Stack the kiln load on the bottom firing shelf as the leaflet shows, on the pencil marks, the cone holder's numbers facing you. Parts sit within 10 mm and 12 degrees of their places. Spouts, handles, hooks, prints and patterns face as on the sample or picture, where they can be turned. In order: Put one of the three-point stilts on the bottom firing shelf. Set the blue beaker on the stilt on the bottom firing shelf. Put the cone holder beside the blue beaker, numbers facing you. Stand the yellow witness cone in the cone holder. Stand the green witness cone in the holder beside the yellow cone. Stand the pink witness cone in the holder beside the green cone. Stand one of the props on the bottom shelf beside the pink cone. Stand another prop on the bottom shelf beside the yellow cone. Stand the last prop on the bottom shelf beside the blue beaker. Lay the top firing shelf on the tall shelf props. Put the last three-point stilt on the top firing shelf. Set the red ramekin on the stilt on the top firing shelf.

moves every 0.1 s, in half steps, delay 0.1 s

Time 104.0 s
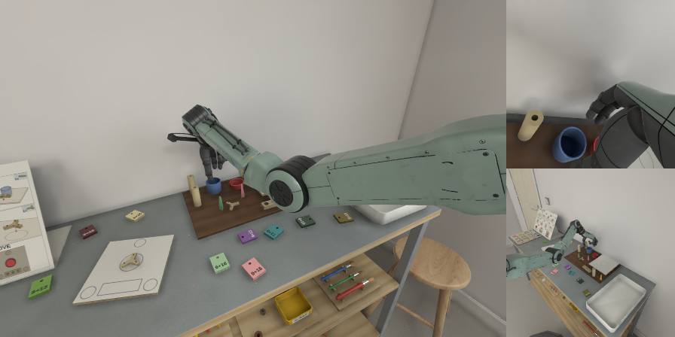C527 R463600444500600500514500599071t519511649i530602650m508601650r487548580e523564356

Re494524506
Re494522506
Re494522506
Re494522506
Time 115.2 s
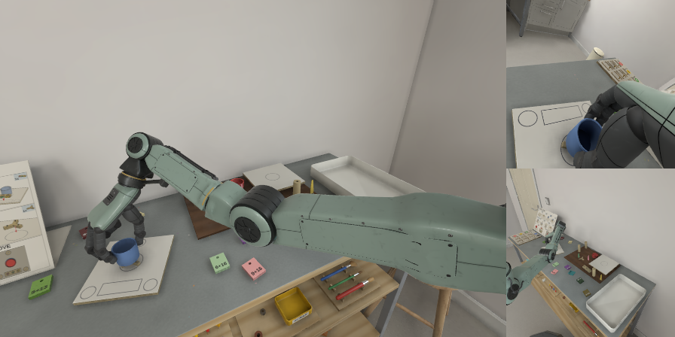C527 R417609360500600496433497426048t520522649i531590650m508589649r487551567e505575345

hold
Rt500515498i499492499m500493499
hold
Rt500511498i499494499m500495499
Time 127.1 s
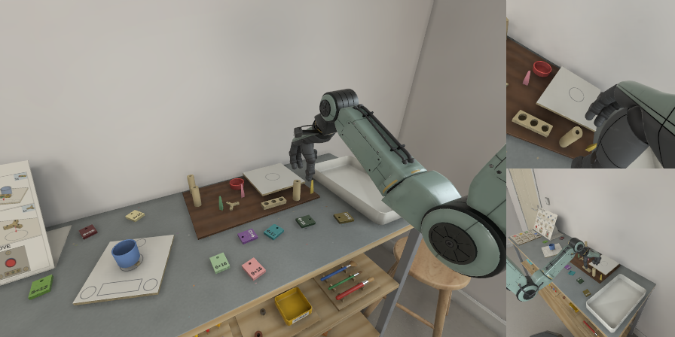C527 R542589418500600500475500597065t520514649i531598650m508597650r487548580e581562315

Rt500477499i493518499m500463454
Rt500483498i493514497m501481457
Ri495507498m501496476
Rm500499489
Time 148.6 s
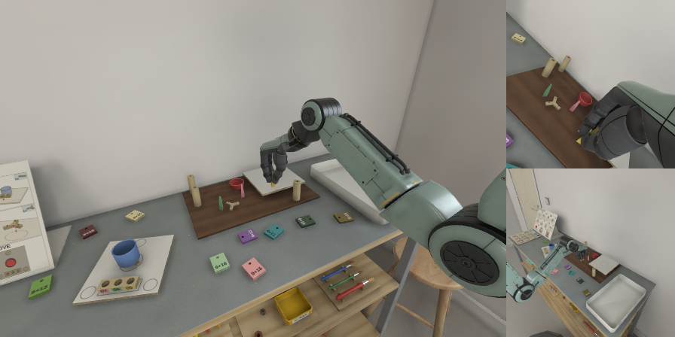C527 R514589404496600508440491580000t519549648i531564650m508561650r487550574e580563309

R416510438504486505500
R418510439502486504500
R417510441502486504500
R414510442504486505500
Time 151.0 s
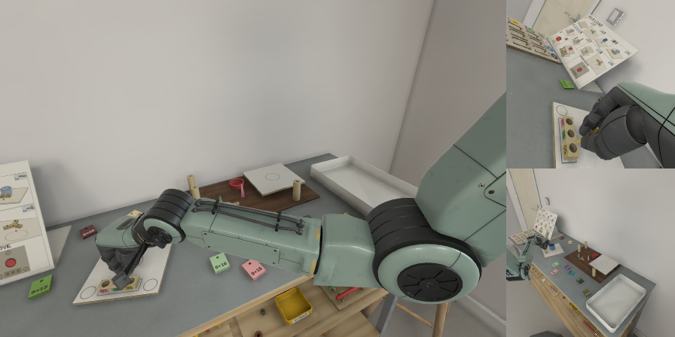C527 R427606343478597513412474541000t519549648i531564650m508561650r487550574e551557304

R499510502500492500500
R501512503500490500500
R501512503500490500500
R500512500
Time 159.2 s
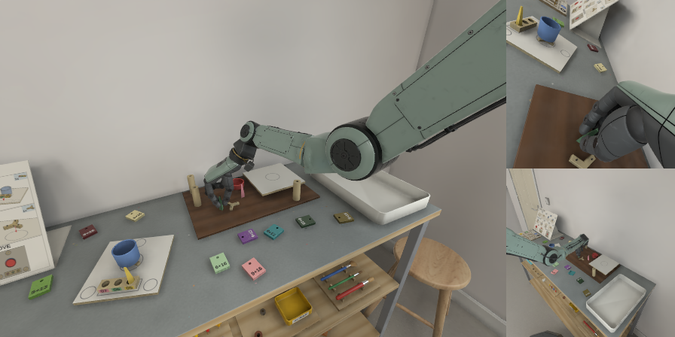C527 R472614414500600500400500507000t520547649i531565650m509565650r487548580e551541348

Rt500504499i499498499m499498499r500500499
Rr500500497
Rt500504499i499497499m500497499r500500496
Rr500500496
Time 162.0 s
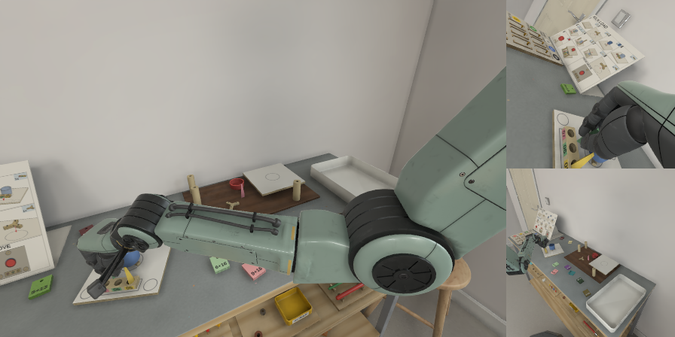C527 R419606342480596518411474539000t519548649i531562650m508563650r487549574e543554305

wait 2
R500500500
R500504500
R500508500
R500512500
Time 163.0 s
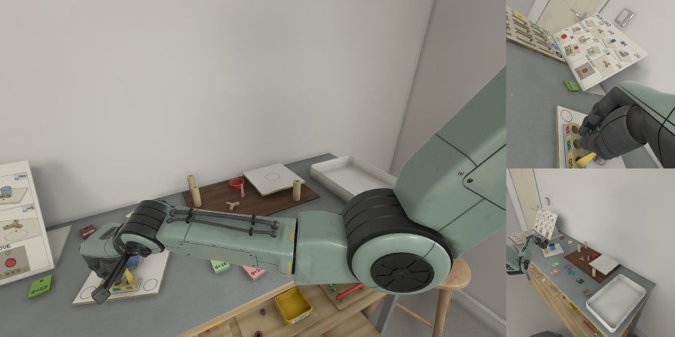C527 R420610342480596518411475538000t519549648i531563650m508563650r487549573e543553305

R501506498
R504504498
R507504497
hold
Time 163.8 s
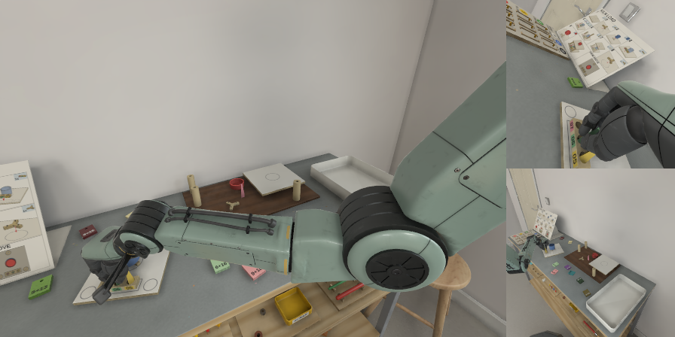C527 R420613341485598515409481538000t520549648i531563650m508562650r487549573e542553305

R491504503490502482500
R496504502494502487500
R499500502
hold
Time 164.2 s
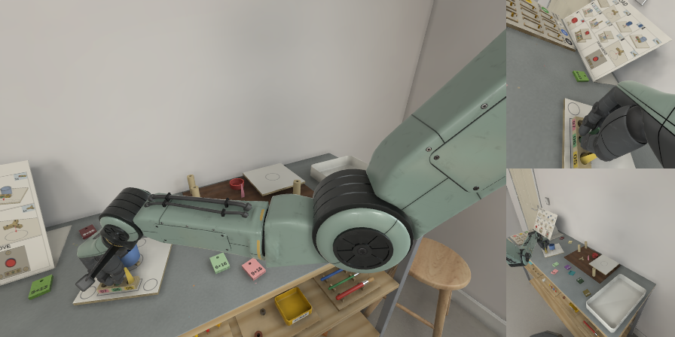C527 R419614342497599510408493539000t520549648i531563650m508562650r487549573e534548308

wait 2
Rt500502500i500499500m500499500
Rt501500500i500499500m500499500
Rt500499500i500501500m500501500
hold
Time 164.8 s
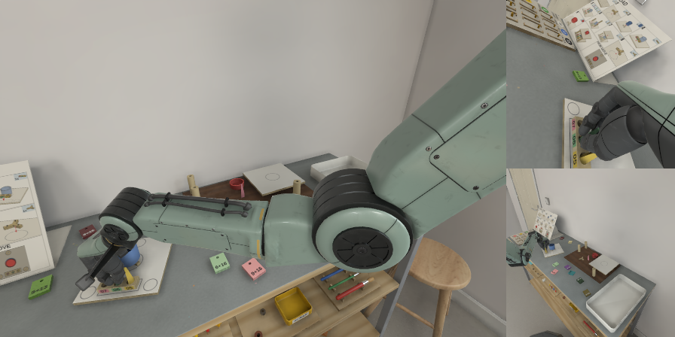C527 R419613342497599510408493539000t520548648i531563650m509563650r487549573e533547308

Rt500499500i500502500m500502500
Rt500499500i500502500m500502500
Rt500497500i500504500m500504500
Rm500504500r500500501
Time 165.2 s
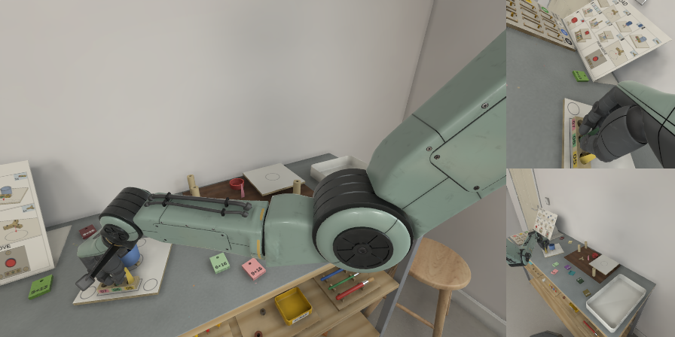C527 R419613342496599510408493539000t520547648i531565650m508564650r487549573e533547308

Ri500503500m500504500r500499504
Rt500499500r500499505
R500490500t500499500r500500504
R500472500r500500503
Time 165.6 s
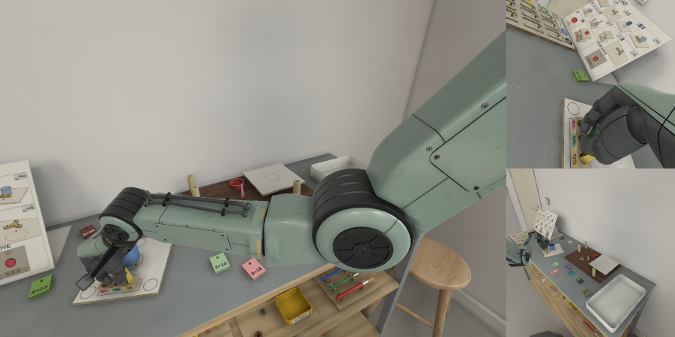C527 R419613342496599510408493539005t520544648i531569650m508569650r487548576e533547308

R500454500
R500442500
R500438500
R500444500
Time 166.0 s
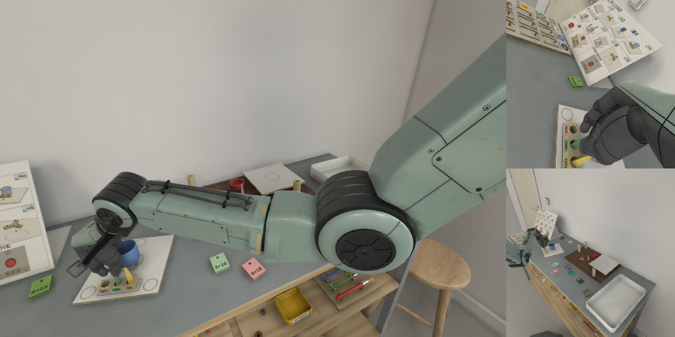C527 R419604342496599510408493539006t520544648i531569650m508569650r487548579e534548308

R500462500
R500484500
hold
hold
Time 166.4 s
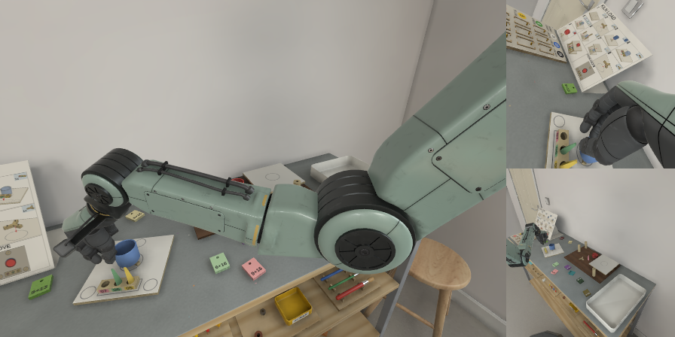C527 R419596342496599510408493539006t520544648i531569650m508569650r487548579e534548308

R516500523498504499500t500496500i500504500m500504500
R534500546498508499500t500493500i500507500m500507500
R551500564498510499500
R562500576498514499500
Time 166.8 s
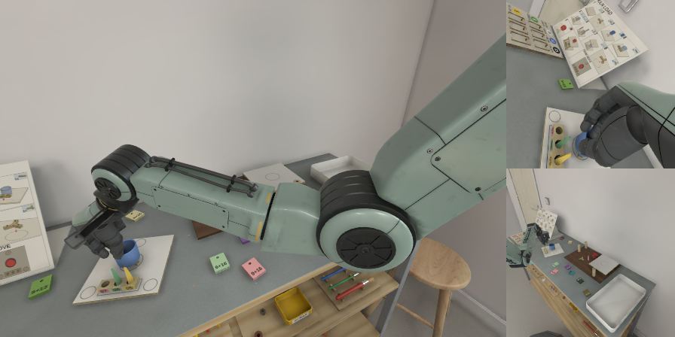C527 R422596347497600509409493542013t520540648i531572650m509573650r487548579e536549309

R564500582497514501500
R564500582496514499500
R564500582497516498500
R565500580498516499500
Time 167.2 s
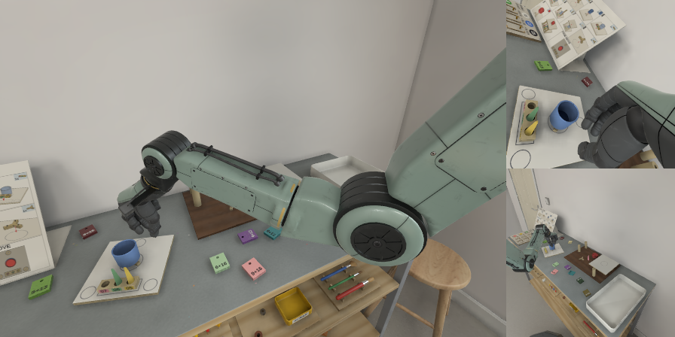C527 R436596364498600507414495551020t520537648i531576650m509576650r487548579e544552314

R566500581498514499500
R564500582498514499500
R564500582498516499500
R565500580498516499500
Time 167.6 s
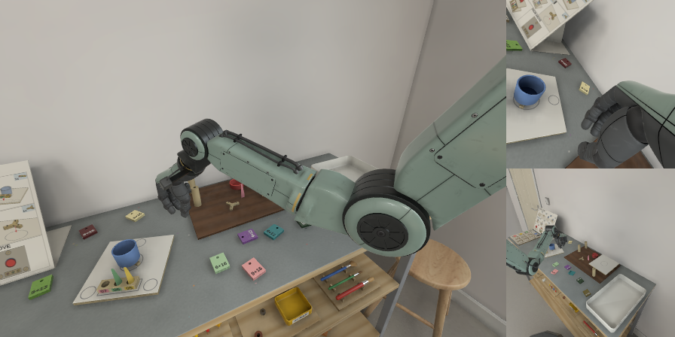C527 R451596382499600505421496561020t520537648i531576650m509576650r487548579e550554319

R565500580498514499500
R564500582498514499500
R564500582498516499500
R565500580498516499500
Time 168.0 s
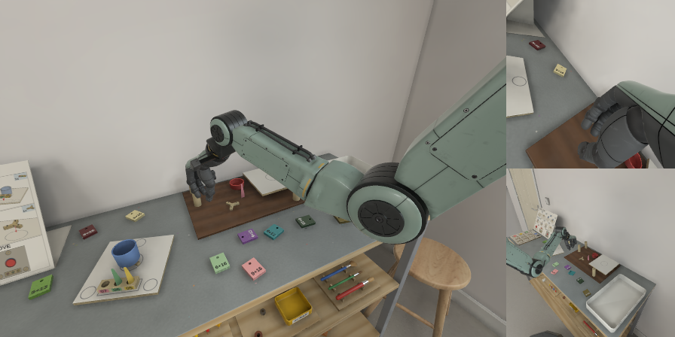C527 R465596401500600503428497570020t520537648i531576650m509576650r487548579e554554325

R565500580498514499500
R564500582498514499500
R561500578500514500500
R557506570500514500500
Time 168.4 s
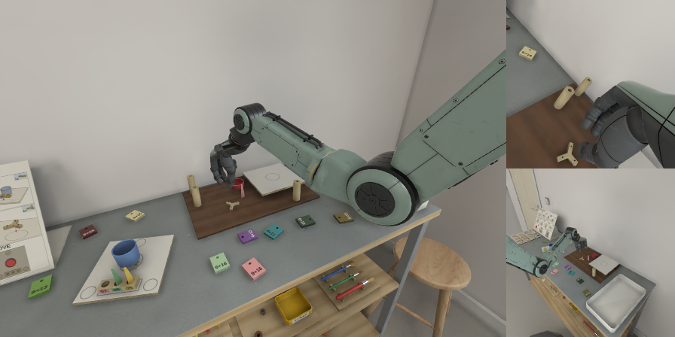C527 R480596419500600501437499577020t520537648i531576650m509576650r487548579e557552333

R542514553500512500500
R528520535500508500500
R513516516
hold
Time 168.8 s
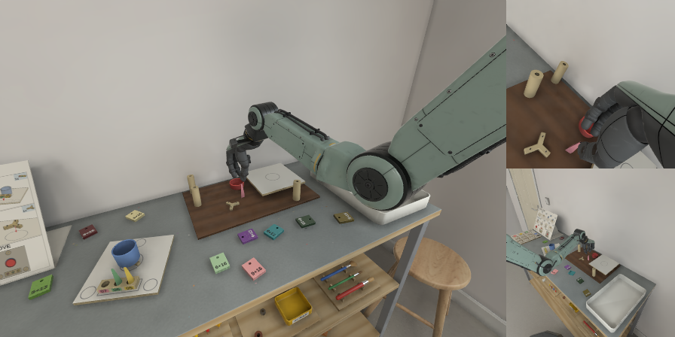C527 R489599431500600500443500582020t520537648i531576650m509576650r487548579e559550338

R498498499500500500500
hold
R500504500
R500524500
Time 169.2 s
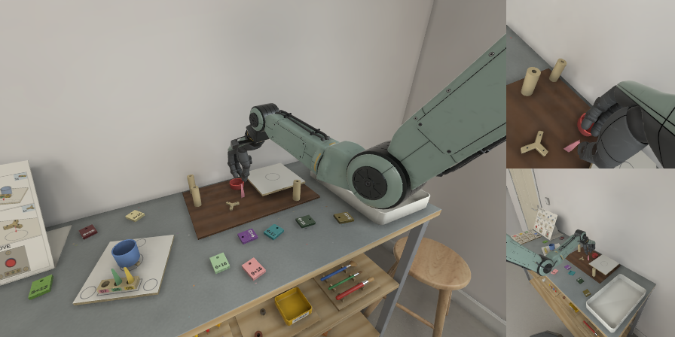C527 R490599431500600500444500583020t520537648i531576650m509576650r487548579e559550338

R498544499500502500500
R498554499
R500552500
R500542500
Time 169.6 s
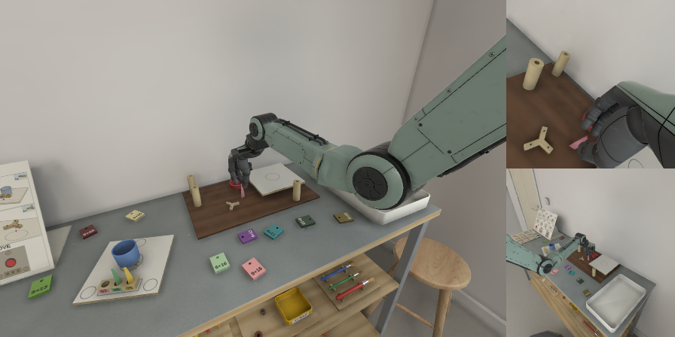C527 R490608431500600500444500583020t520537648i531576650m509576650r487548579e559550338

R500528500
R501514498
hold
hold
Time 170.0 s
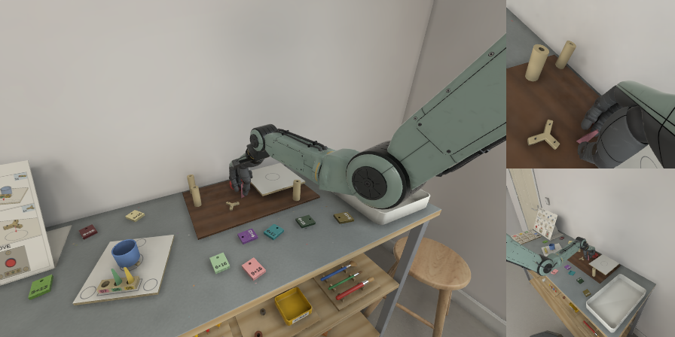C527 R490614431500600500444500583020t520537648i531576650m509576650r487548579e559550338

hold
Rt500501500i499499500m500498500
Rt500504500i499495500m500495500
Ri500495500
Rt500504500i500495500m500495500
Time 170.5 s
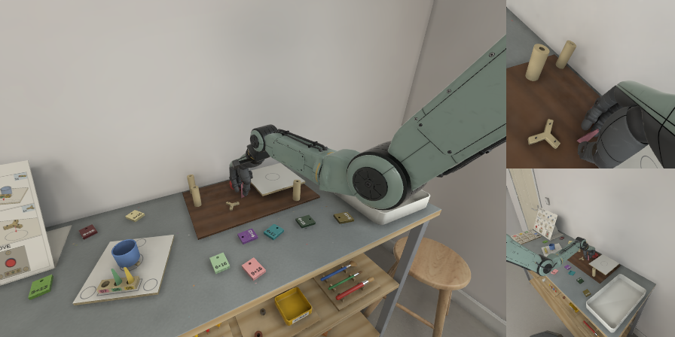C527 R490614431500600500444500583017t520538648i530574650m509574650r487548579e559550338

Rt500503500i500495500m500495500
Rt500503500i500495500m500495500
Rt500503500i500495500m500495500
Rt499503500i500495500m500495500
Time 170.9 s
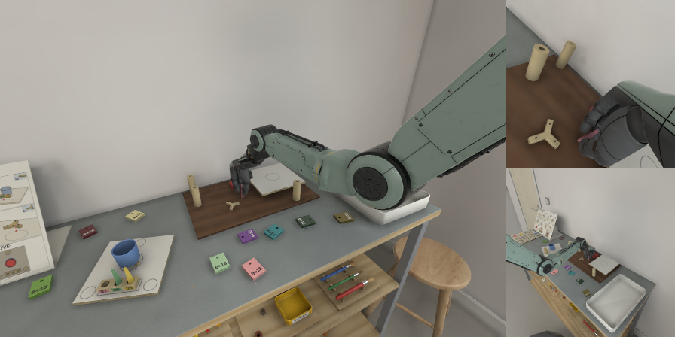C527 R490614431500600500444500583006t520542648i531568650m509568650r487548579e559550338

Rt499503500i500495500m500496500
Rt500504501i500497500
hold
Rt500501499i500498499m500499499
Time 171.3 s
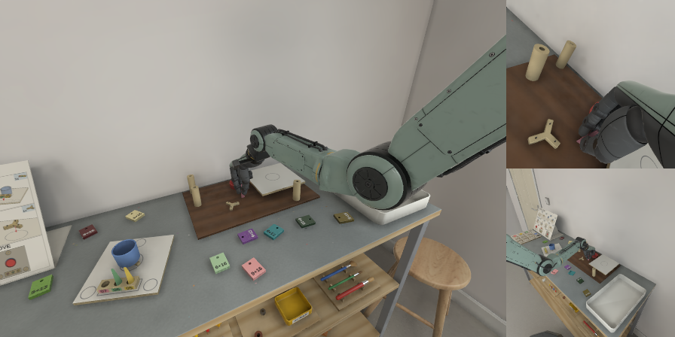C527 R490614431500600500444500583000t519546649i531562650m509563650r487548579e559550338

Rt500503498i499497499m499497499r500500498
Rr500500497
Rt501504499i499497500r500500496
R500494500
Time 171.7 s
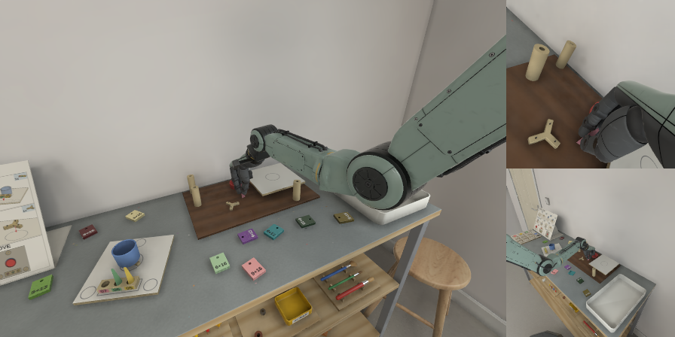C527 R490614431500600500444500583000t519546648i531561650m508561650r487548578e559550338

R495472497500498500500r500501497
R489450488502496501500
R467448462504492501500
R447456435506488502500
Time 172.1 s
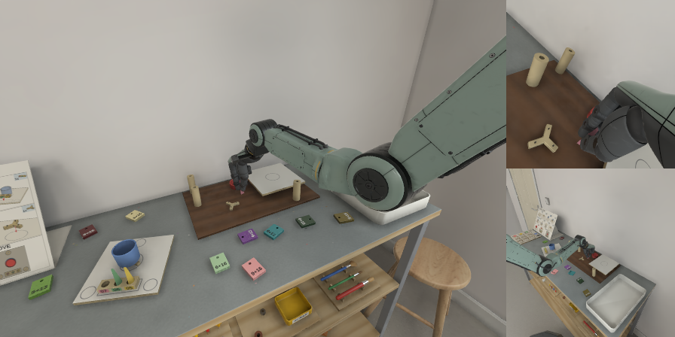C527 R488608430499600501443499582000t519547649i530561650m508561650r487549574e559551337

R434468421506486502500
R433480420504486501500
R431484419503488502500
R433486420505488503500
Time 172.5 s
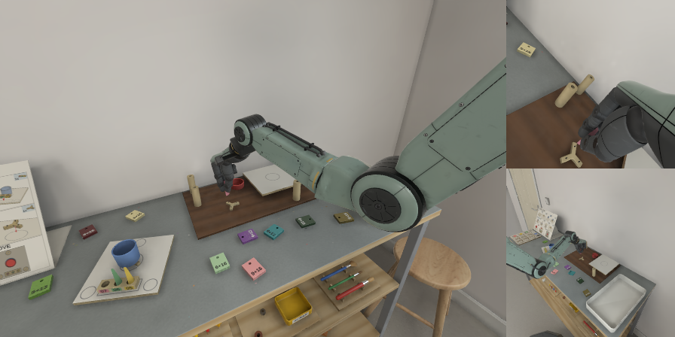C527 R475601414498600505435495576000t519547649i530561650m508561650r487549573e557554329

R434484419505486503500
R432482417505486503500
R431486419504486505500
R431486419504486505500
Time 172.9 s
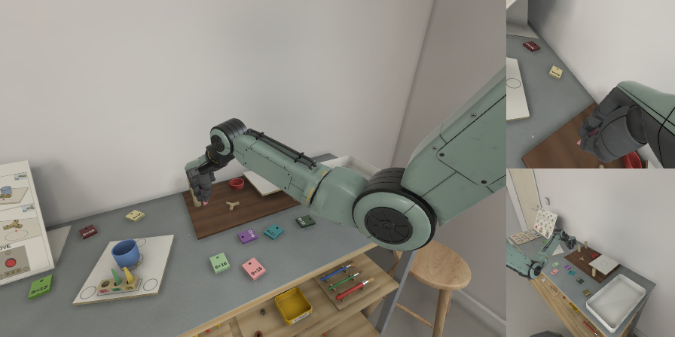C527 R460597396495599510428490569000t519547649i530561650m508561650r487549573e554555321

R433484420504488505500
R433484420505488503500
R433484420505486503500
R433484420504486505500
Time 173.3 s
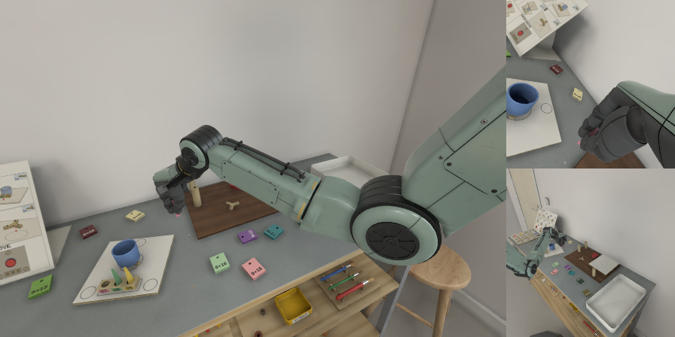C527 R444594379492599513422485561000t519547649i530561650m508561650r487549573e550555315

R431484419504486505500
R431484419504486505500
R434486419504488505500
R434490421504488505500t500504499i500497499
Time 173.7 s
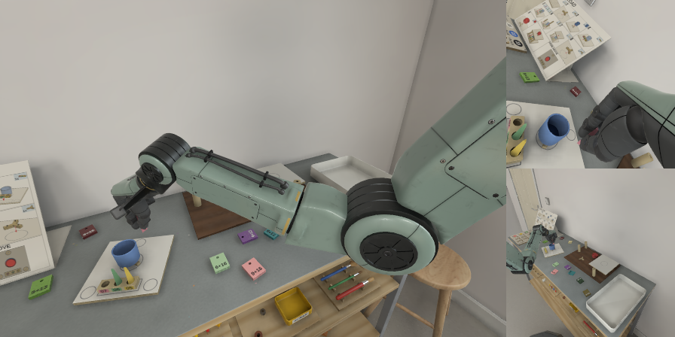C527 R429590361487598515417481552000t519547649i530561650m508561650r487549573e544553311

R436508422504486505500
R442530431504486505500
R463556454501488506500
R484570477501492506500
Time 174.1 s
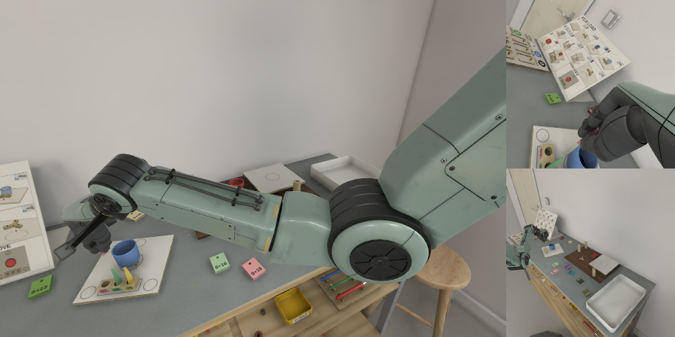C527 R415592344483597518413477543000t519547649i531560650m508561650r487549573e537550306

R496564495501496503500
R502546501
R503524502
R502508501
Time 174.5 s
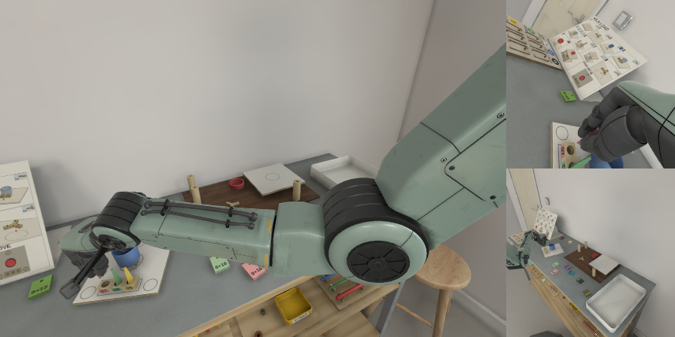C527 R412605341480596518412475539000t519547649i531560650m508561650r487549573e536549305

hold
hold
R501506503499504502500
R499512502496506502500
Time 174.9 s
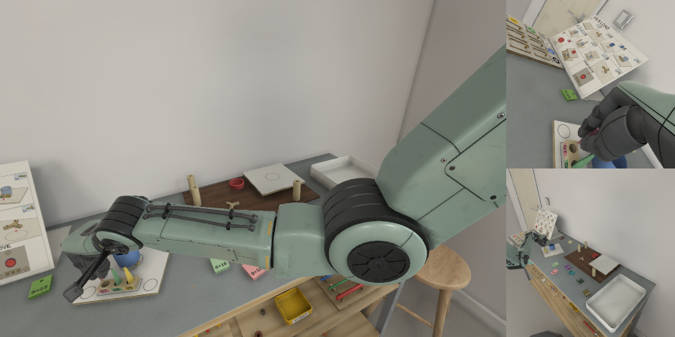C527 R412606341480596517412475540000t519547649i531560650m508561650r487549573e536549305

R497514501495508504500
R497514501495508504500
R500512500497506501500
R500508500500502500500
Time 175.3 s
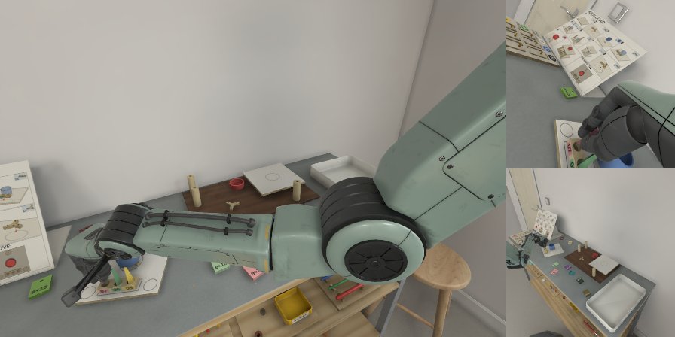C527 R412610341479597515415474546000t519547649i531560650m508561650r487549573e535549305

R500508500
R503506499
R506504499
R507504497
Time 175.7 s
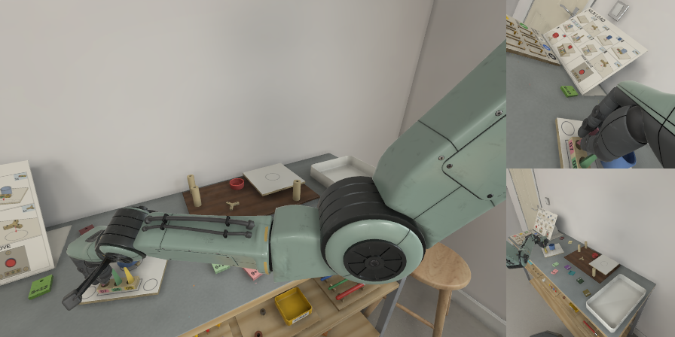C527 R412611341479597515415474546000t519547649i531560650m508561650r487549573e535549305

R504502498498500496500
R497502501495500492500
R492504505494500487500
R491506506492500483500
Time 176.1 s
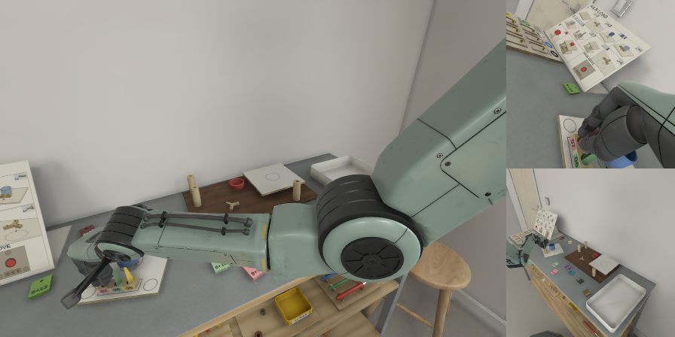C527 R412612341483598513414479546000t519547649i531560650m508561650r487549573e534548306

R490504505490502482500
R493504503492502483500
hold
R500500500
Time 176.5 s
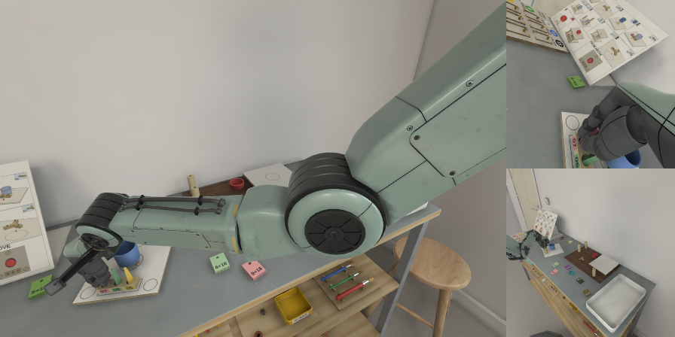C527 R411613341496600508413492548000t519547649i531560650m508561650r487549573e525542308

hold
hold
R500500500498500499500t500502500i499499500
Rt500501500i500499500m500499500
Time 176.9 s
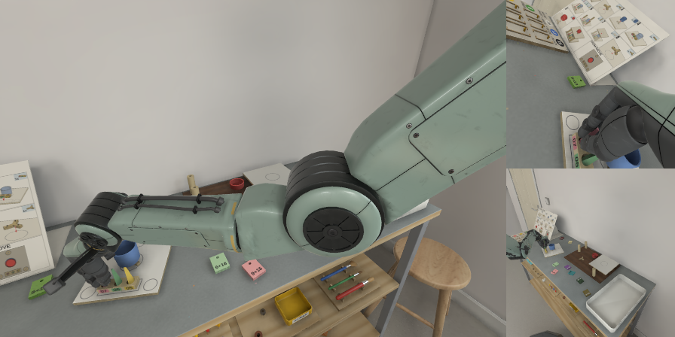C527 R411613341496600508413493548000t519547649i531560650m508561650r487549573e525541308

Rt500499500i500501500m500501500
hold
Rt500499500i500502500m500502500
Rt500498500m500502500
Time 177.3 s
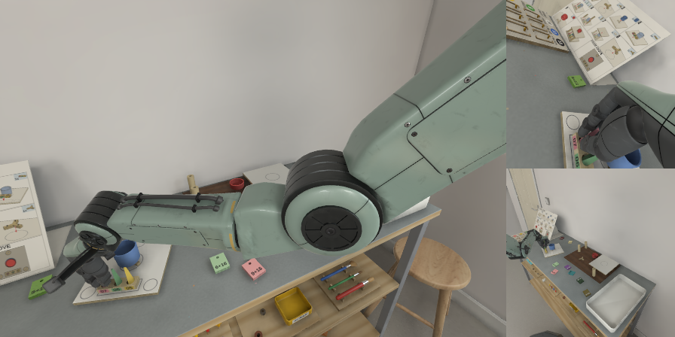C527 R411613341496600507413493548000t519546649i531561650m508562650r487549573e524541309

Rt500495500i500507501m500506500
Ri500508500m500506500r500499503
Rt501498500r500499505
Rt501501500
